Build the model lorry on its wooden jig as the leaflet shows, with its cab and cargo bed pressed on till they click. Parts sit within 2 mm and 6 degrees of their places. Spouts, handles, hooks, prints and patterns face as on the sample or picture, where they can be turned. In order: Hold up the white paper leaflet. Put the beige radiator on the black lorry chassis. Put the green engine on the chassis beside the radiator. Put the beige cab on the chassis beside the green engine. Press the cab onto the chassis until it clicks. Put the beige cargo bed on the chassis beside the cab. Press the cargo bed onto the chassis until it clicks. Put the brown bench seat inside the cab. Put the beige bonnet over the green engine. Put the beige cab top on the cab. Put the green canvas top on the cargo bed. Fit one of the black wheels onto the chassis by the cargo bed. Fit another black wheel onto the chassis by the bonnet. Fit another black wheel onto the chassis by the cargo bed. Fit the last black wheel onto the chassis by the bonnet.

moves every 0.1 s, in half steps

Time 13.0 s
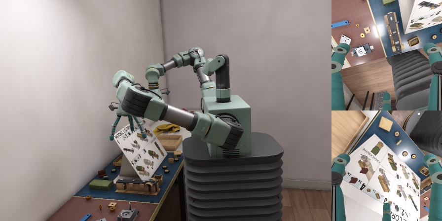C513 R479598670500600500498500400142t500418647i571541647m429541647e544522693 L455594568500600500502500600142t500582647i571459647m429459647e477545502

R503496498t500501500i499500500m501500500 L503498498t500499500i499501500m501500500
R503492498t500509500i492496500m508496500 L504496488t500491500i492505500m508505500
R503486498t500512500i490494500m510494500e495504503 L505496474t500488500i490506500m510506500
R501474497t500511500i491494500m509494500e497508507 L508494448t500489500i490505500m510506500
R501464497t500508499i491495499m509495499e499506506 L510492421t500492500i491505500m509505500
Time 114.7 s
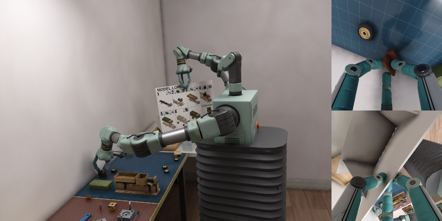C513 R526574750508597475531474408000t500492646i505505646m495505646e583539738 L401662630468592523551537422020t500518646i516491646m484491646e469607566

hold
hold
hold
Lt500496500i497501500m503502500
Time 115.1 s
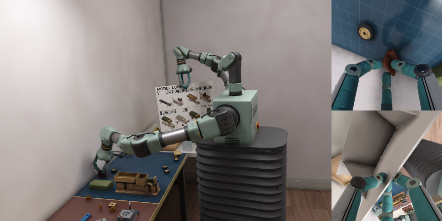C513 R526574750508597475531474408000t500492646i505505646m495505646e583539738 L401662631468592523551537422020t500518646i516491646m485491646e469607566

Li496502500m504502500
Lt500496500m504502500
Lt500496500i496502500m504502500
Lt500501500i496502500m504503500
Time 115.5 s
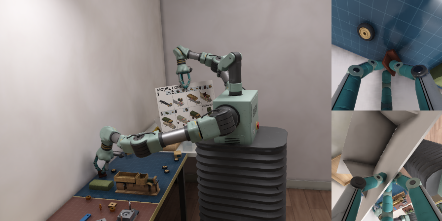C513 R526574750508597476531474408000t500492646i505505646m495505646e583539738 L401662631468592523551537422012t500514647i512493647m488492647e469607566

Lt500501500i496503500m505503500
Li495503500m505504500
Li495503500m505504500
Li495503499m505504499
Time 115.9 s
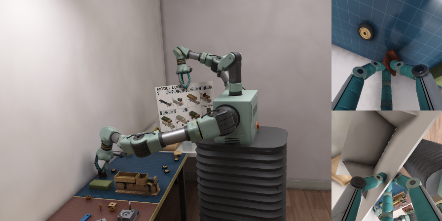C513 R526574750508597475531474408000t500492646i505505646m495505646e583539738 L401662631468592523551537422007t500516647i508495648m492495648e469607566

Lt500495498i494504496m507505495
Lt500486493i483510488m518511487
Lt500477487i474515478m527516477
Lt500476486i472516476m528517475
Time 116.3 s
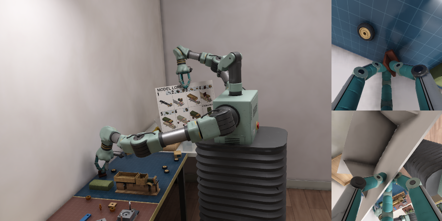C513 R526574750508597476531474408000t500492646i505505646m495505646e583539738 L401662631468592523551537422001t500513646i505497646m495497646e469607566

L504488495499508502500
L505478494495518504500
L506468489485538509500
L511466486476558512500
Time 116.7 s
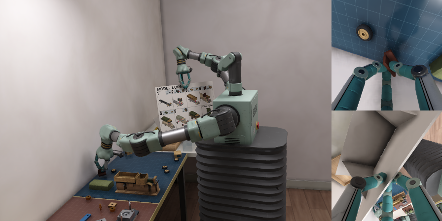C513 R526574750508597475531474408000t500492646i505505646m495505646e583539738 L401659630468592522540535415001t500513646i505497645m495497646e469606565

L519464479468578515500
L526466472464592517500
L533464467460602519500
L538466464458606518500
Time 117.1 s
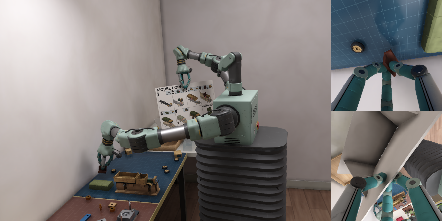C513 R526574750508597475531474408000t500492646i505505646m495505646e583539738 L405654626469593519492517402001t500513646i505497645m495497646e468600560

L541468461458608518500
L543470460458610515500
L545472459459610514500
L547472458459610514500
